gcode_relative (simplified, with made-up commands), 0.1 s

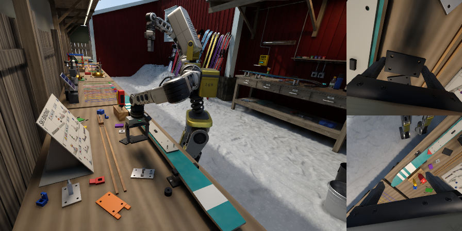R 342 -214 518, 0 0 -100, 0 100 0, 110. L 317 320 76, 0 0 -100, 79 61 0, 95. Base. Camera 119 1106 515, 2 -93 -36, -100 -4 6

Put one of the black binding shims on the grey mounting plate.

T2 G91 G1 X1.5 Y-16.1 Z8.7 A0.0 B0.0 C-8.0 S84.7
